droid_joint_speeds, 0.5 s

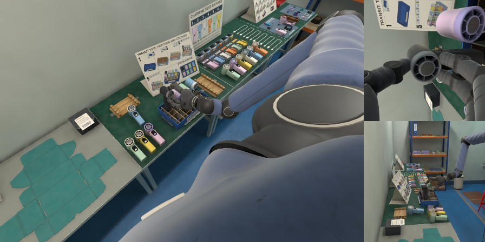R joints 60 77 -122 122 47 -30 -111, 653 -429 1003, 92 13 -38, -39 8 -92, 42, tips 0 -32 175, 15 32 178, -15 32 177. Torso joints 916. Base. Camera 108 -55 1719, 43 -35 -83, -64 -77 0

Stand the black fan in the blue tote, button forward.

[-0.04, -0.05, 0.01, -0.05, 0.05, -0.05, 0.00, 0.82, 0.000, 0.000, 0.000, 0.000, 0.000, 0.000, 0.000, 0.000, 0.000, 0.000, 0.000, 0.000, 0.000]
